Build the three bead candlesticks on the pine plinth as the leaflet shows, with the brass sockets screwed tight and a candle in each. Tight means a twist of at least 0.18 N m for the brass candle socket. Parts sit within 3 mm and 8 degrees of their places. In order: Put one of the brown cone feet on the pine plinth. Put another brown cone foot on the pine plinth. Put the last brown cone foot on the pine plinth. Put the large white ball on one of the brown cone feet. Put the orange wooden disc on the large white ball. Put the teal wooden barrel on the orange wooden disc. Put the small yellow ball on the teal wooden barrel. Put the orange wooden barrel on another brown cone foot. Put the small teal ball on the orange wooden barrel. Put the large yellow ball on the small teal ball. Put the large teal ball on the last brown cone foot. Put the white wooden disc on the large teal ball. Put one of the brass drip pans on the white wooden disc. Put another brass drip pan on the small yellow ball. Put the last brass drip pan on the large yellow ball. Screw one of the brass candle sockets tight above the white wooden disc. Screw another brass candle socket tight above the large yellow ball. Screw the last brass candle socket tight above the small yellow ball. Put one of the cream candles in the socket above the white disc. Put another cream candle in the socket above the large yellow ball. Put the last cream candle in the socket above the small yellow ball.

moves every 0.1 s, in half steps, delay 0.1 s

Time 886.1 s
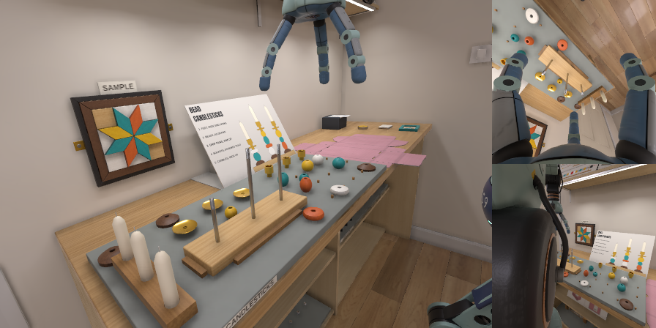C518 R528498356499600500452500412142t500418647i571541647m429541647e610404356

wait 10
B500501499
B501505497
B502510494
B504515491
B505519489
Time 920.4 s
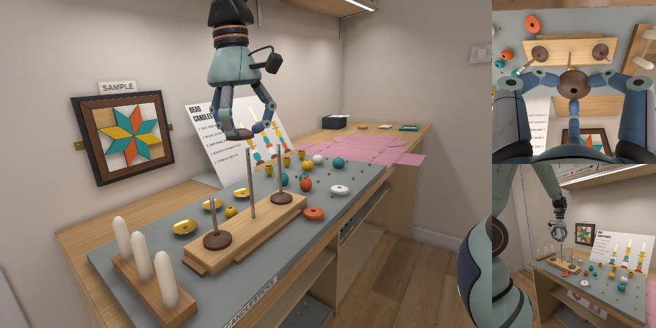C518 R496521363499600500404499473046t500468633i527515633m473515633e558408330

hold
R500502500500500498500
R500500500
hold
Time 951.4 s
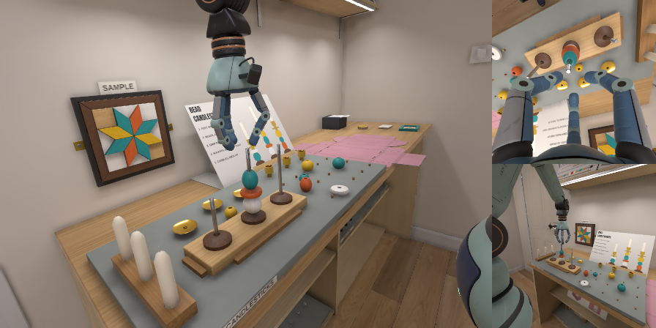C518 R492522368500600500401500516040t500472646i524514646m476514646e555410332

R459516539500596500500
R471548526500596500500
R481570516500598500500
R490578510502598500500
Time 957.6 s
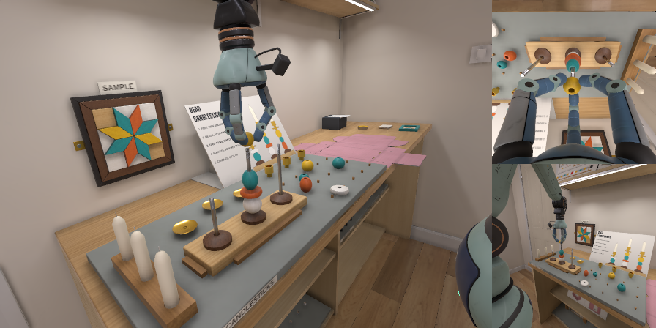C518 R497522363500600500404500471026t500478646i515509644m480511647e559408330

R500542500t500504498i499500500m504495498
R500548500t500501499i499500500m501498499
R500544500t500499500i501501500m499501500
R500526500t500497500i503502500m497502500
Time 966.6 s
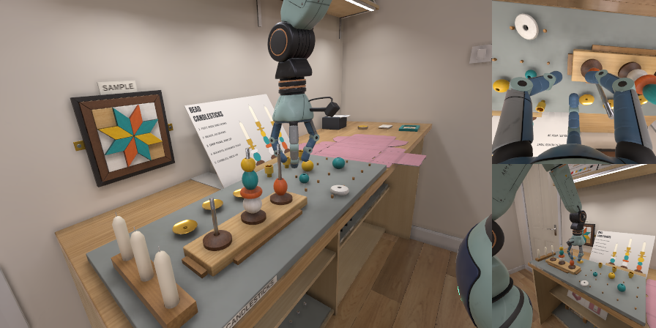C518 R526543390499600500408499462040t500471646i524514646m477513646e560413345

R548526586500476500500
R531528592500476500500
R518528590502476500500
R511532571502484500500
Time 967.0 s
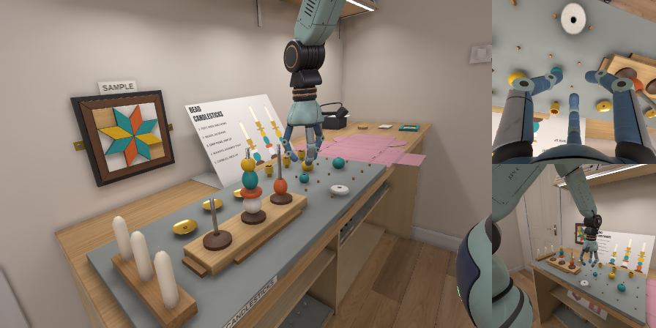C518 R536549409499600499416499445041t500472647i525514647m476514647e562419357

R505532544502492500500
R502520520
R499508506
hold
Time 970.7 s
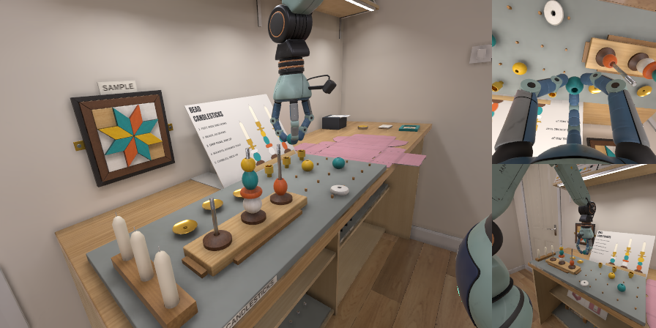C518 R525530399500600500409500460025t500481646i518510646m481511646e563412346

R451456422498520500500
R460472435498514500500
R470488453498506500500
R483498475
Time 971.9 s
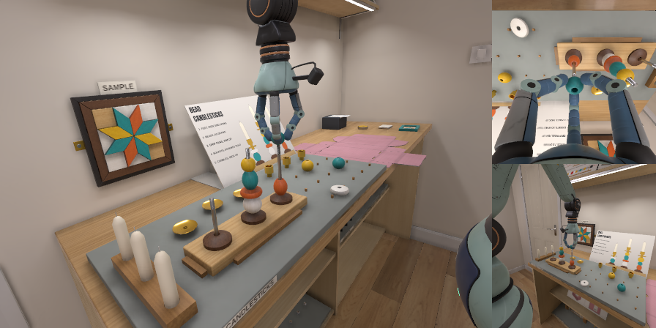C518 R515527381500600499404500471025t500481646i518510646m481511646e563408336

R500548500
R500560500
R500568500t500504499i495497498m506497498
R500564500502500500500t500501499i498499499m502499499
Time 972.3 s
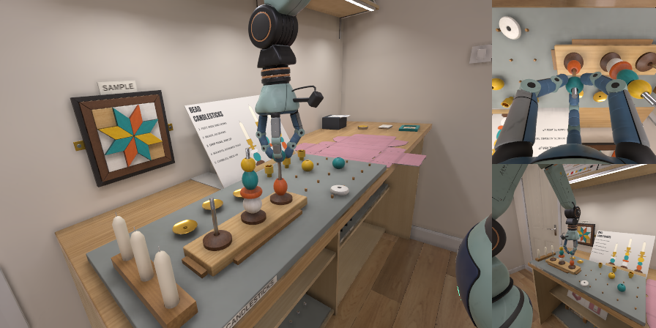C518 R515538382500600499404500471025t500481646i518510647m481511646e559411340

R500550500t500499500i501501500m499501500
R500528500t500497500i503502500m497502500
R500510500t500495500i504503500m496503500
Rt500492500i506504500m494503500
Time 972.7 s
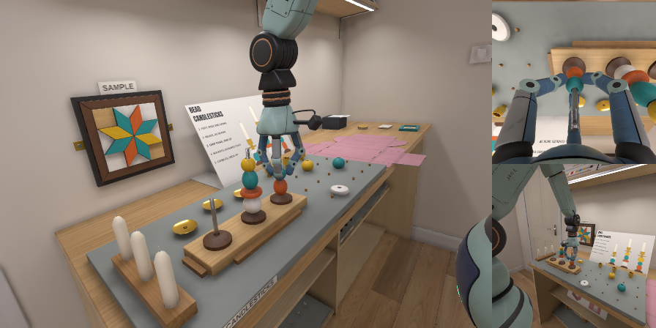C518 R515547382500600500404500471030t500479647i520511647m479512647e554416345

Rm497502500
hold
R500490500
R500468500
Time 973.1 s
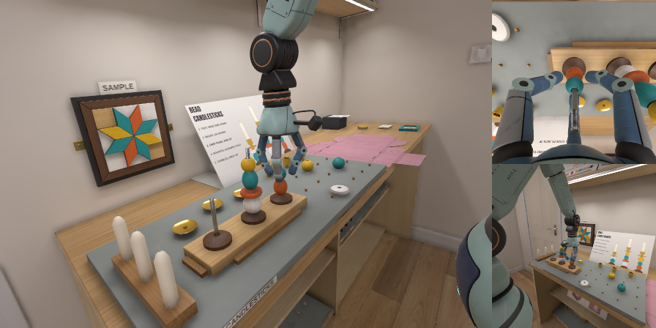C518 R515547382500600500404500471042t500472647i525515647m475515647e553416345

R512454508500502500500t500495500i504502500m495502500
R542458526500506500500
R570474543500512500500m496502500
R584496552500518500500t500498500
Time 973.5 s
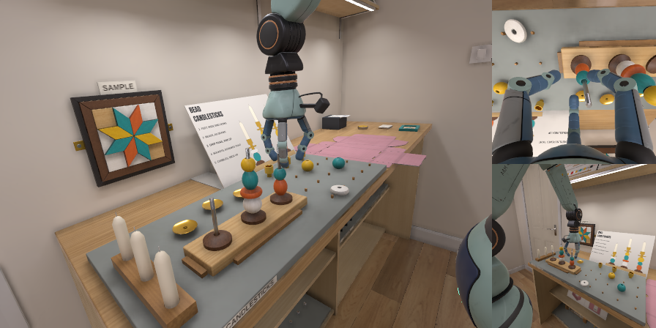C518 R521539385500600500403500474049t500467647i528516647m471516647e559412342

R588512560500524498500
R585520568500526498500
R573520579500526500500
R555520591502526500500
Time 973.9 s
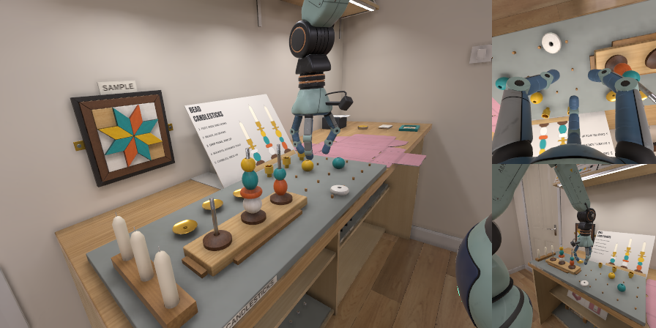C518 R539541399499600499400499491052t500466647i529517647m471517647e565412348

R539522600502526498500
R519520604500524498500
R504520609502524500500
R495524607502524500500
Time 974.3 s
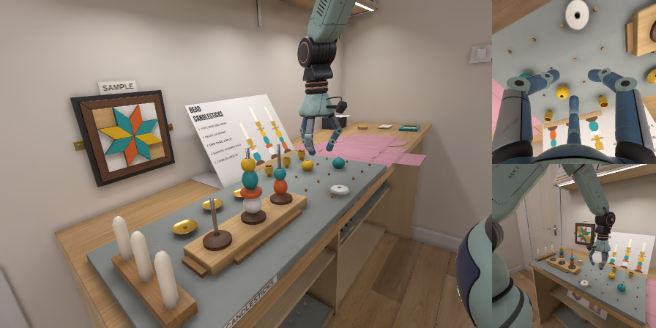C518 R546545421500600499401500510052t500466647i529517647m471517647e567420362

R493528595502520500500
R494530573502512500500
R497526544502506500500
R498516519
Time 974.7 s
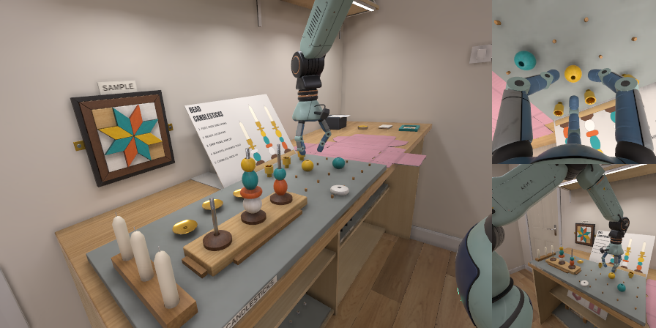C518 R545551440500600499403500523052t500466647i529517647m471517647e565433375

hold
hold
R498514500
R498532500
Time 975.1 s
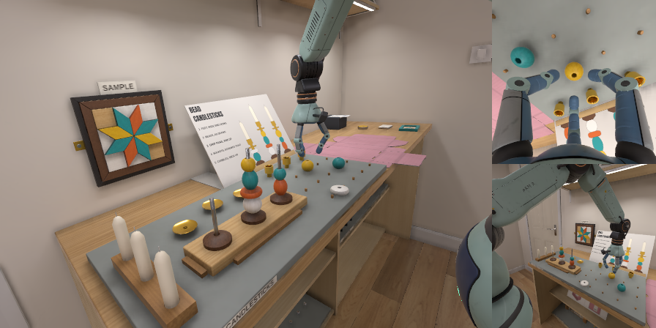C518 R545553441500600500403500523052t500466647i529517647m471517647e565435377

R498542498
R500544498t500506500i495497500m505497500
R500538500t500511500m509494500
R500532500i495497500m506496500
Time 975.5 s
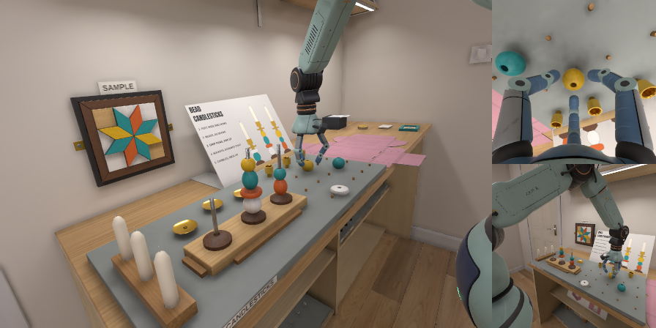C518 R545562441500600499403500523047t500469647i527516647m472516647e564440380

R500518500t500505500i495497500m505497500
Rt500501500i499499500
Rt500504498i495497498m506497497
hold
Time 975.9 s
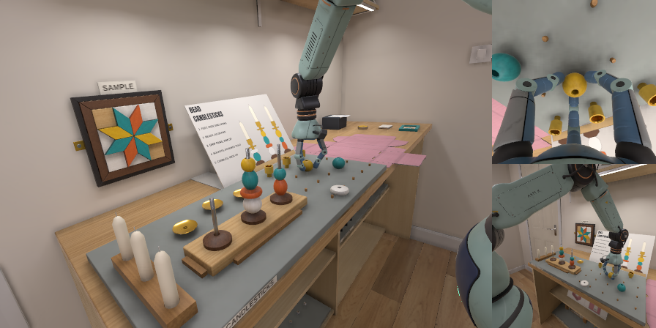C518 R545565441500600500403500523037t500475647i524513647m477513647e563442381

hold
hold
Ri495498498m505497499
R500498500
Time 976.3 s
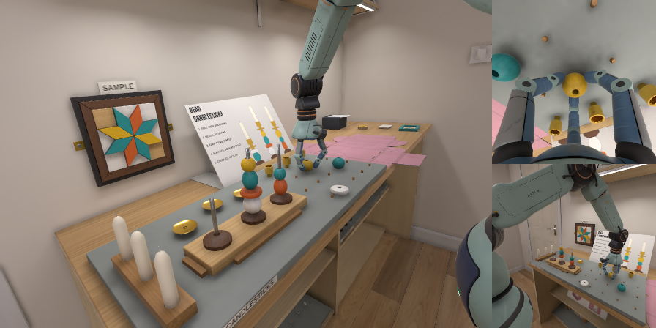C518 R545565441500600500403500523036t500475646i524513647m478513646e563442381

R500488500
R500476500
R500466500
R500466500
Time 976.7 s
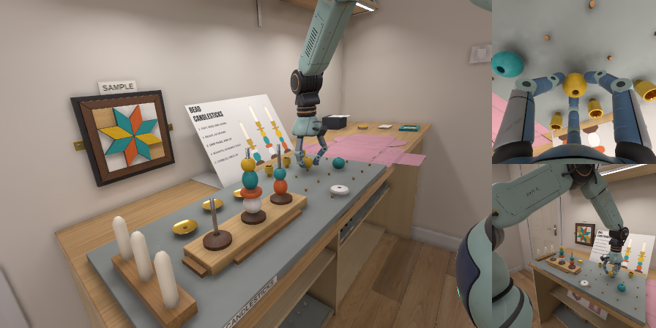C518 R545561441500600500403500523036t500475646i523513646m477513647e564441380

R500478500
hold
hold
hold
R490486480500498500500
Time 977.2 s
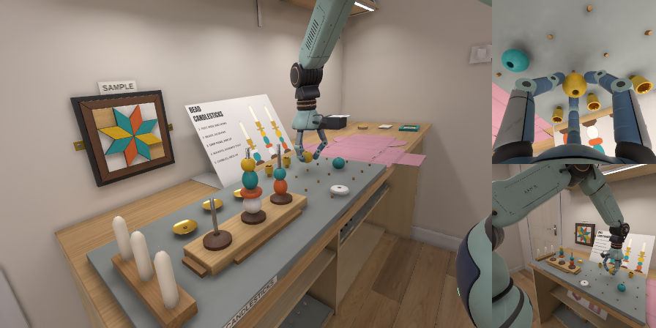C518 R545558441500600500403500523036t500475646i523513646m477513647e564438378

R479472459500496500500
R470458441500490500500
R463452428500482500500
R460448424500478500500
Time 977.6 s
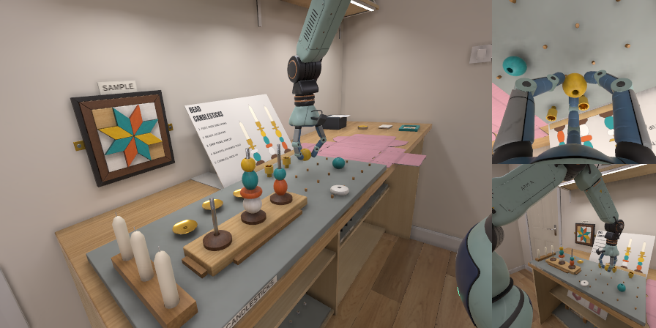C518 R541552433500600500402500519036t500475646i523513646m477513647e563431372

R460446423498478500500t500504499i495497498m507497498
R459446421498478500500t500505499i494497498m507496497
R460448423498476500500m508496497
R460448423498476500500t500505498
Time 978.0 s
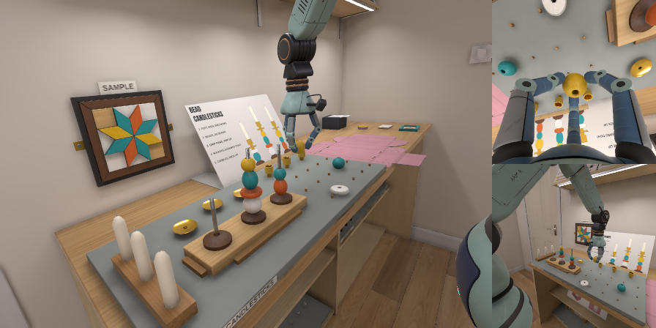C518 R532541416500600501400500503035t500476646i523513646m478513647e562420358

R460446423498476500500m507496497
R460448423498478498500
R460448423498478498500
R458450423498478500500
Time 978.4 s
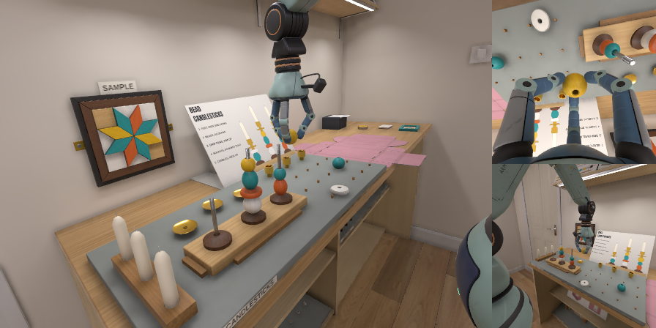C518 R524529399500600500401500485035t500476646i523513646m478513646e563411344

R463456428498482500500
R472476444498488500500
R481498465
R489506486t500504499m506497498
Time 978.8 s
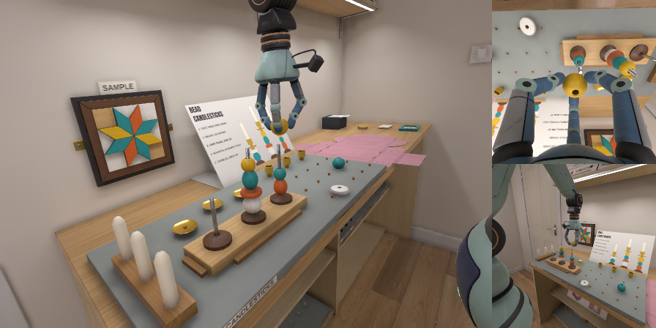C518 R516520383500600500404500472035t500476646i523513646m478512646e566406334

Rt500503499i495498498m505497498
R500500500
hold
R500502500
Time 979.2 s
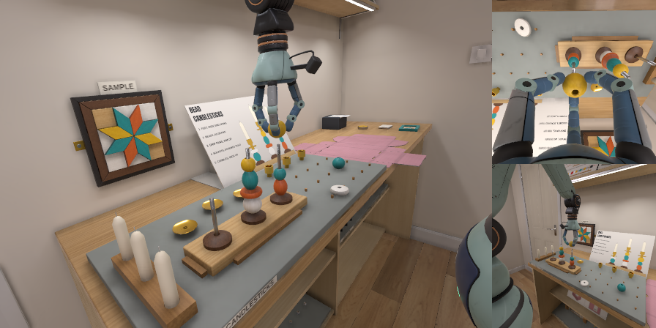C518 R515521382500600500404500472036t500476646i523513646m478512646e565407334

R500510502
R502520502
R502526500
R502530500
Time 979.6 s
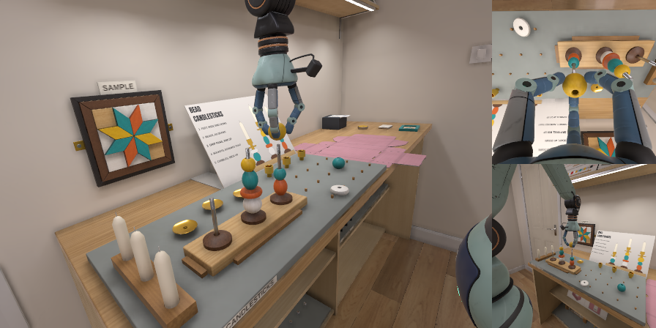C518 R515523382500600500404500472036t500475646i523513646m477512646e564407335

R500542500
R500554502t500503499i497498499m504498499
R500556502t500501500i499499500m501499500
R500548500t500499500i501501500m499501500
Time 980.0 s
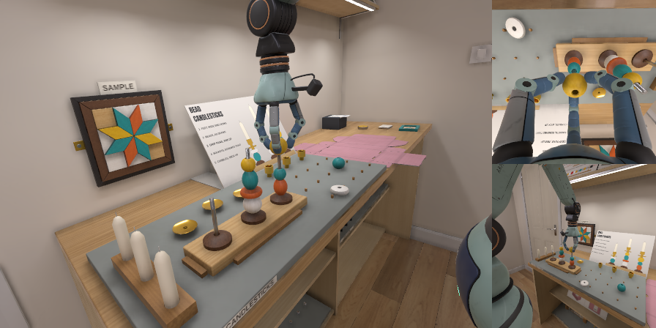C518 R515532382500600499404500472036t500475646i523513646m477512646e560410339

R500530498t500497500i503502500m497502500
Rt500495500i504503500m496502500
Rt500492500i506504500m494504500
Ri503502500
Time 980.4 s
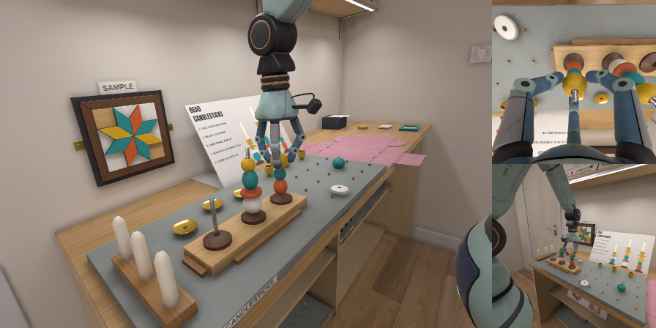C518 R515539382500600499404500472042t500473647i526515646m475514647e557412342

Rm497502500
R500492502
R500472500
R507454507
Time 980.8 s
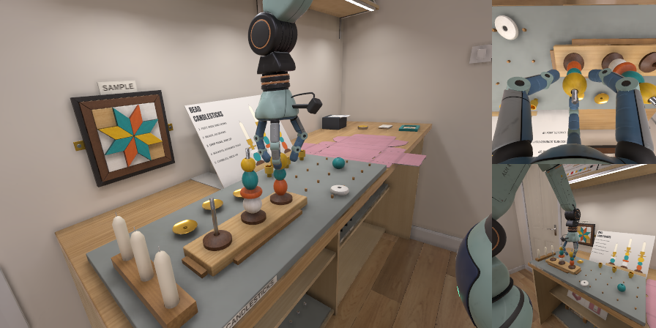C518 R515539382500600499404500472052t500466647i529517647m470517647e557412341

R528450527
R549460551
R563488567
R571512575
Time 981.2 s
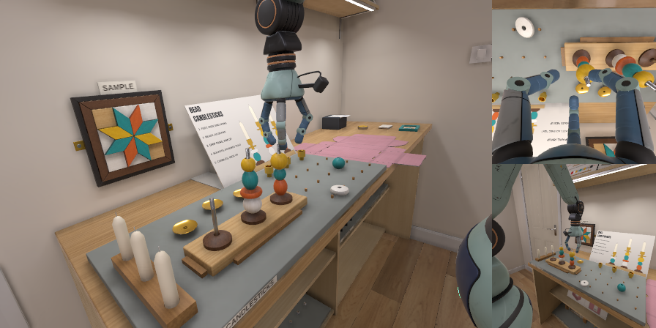C518 R521529388500600500404500472052t500466647i529517647m470517647e564409339

R573524575
R573528575502500500500
R573530575
R573532575
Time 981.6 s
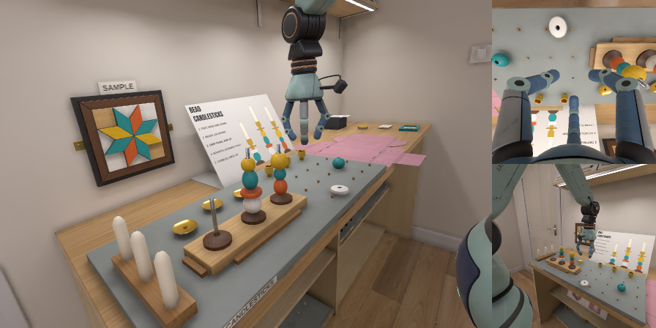C518 R536533404499600499404499472052t500466647i529517647m470517647e566412348

R573534575
R571536575
R570536573
R570536571
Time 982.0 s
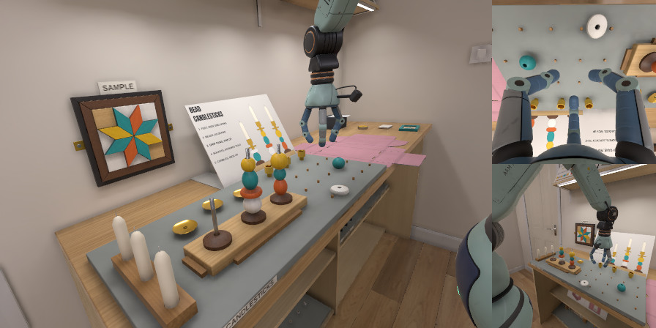C518 R552540421499600499404499472052t500466647i529517647m470517647e570418360

R570538571
R562540565
R549540551
R531530532
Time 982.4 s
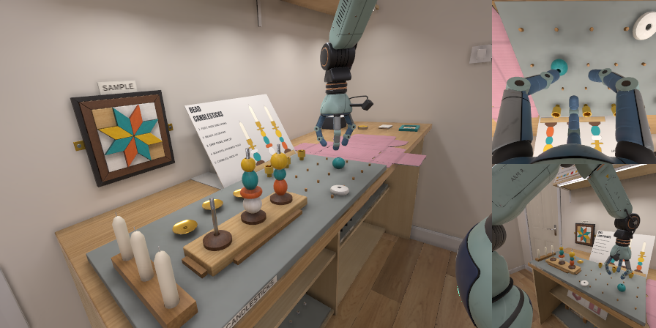C518 R567548436500600499404499472052t500466647i529517647m470517647e575427373

R513516516
hold
hold
hold
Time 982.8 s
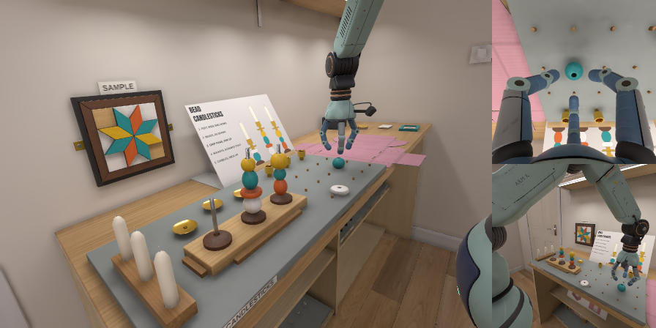C518 R571553441500600500404500472052t500466647i529517647m470517647e577431377

hold
R500516500
R500532498
R500542498
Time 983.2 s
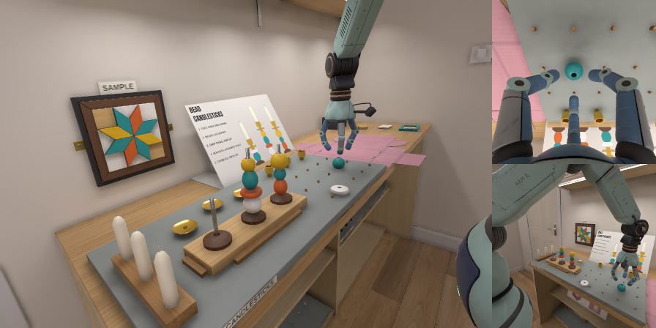C518 R571554441500600500404500472052t500466647i529517647m470517647e577432378

R500544500t500506500i495497500m506497500
R500540500t500502500i498499500m502499500
R500532500t500505499i494496498m507496498
R500518500t500505500i496497500m505497500
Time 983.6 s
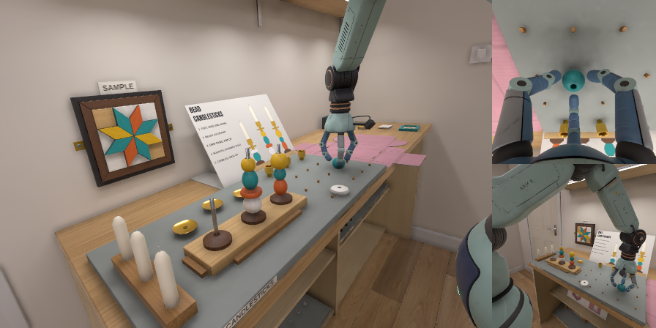C518 R571563441500600500404500472045t500470647i527516647m473515647e576437382

hold
Rt500504501i498499501m503498501
Rt500499500i496498500m499500500
Rt500503499i496498499m505497498
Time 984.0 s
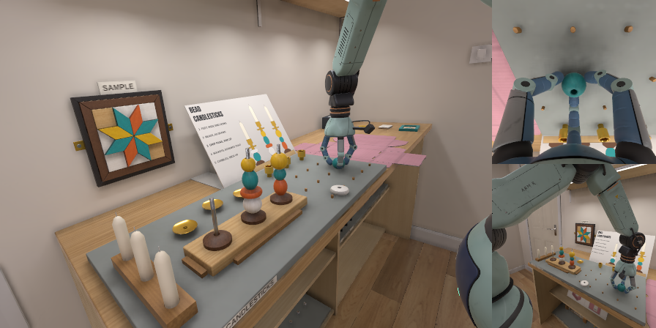C518 R570565441500600500404500472038t500473647i524513647m477513647e576438382

Rt500506497i493496497m508495496
Rt500506498i496498498m507497497
R500498500t500504498i497498498m505498498
R500488500t500504499
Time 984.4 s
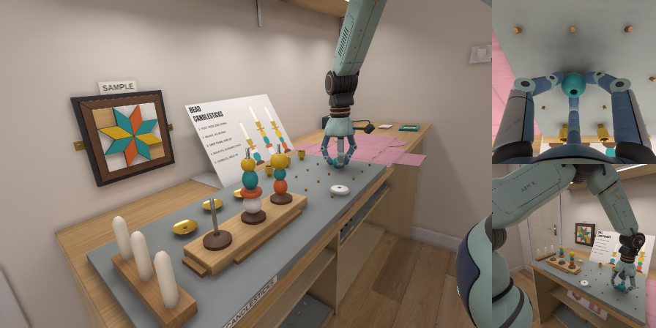C518 R570565441500600500404500472035t500474646i522513646m478513646e576438382

R500476500m504497499
R500468500i495497498
R500466498
R500476500m505496498
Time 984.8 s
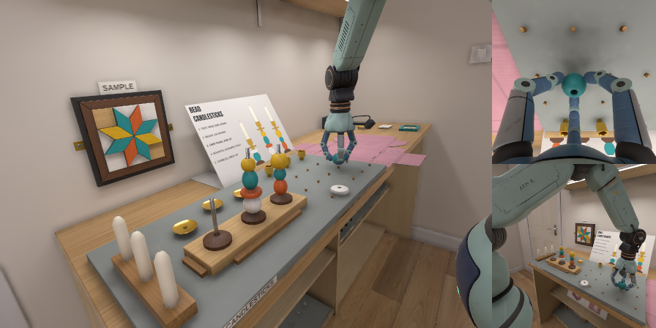C518 R570561441500600500404500472036t500474646i523513646m478513646e576436380

hold
hold
hold
R497474495
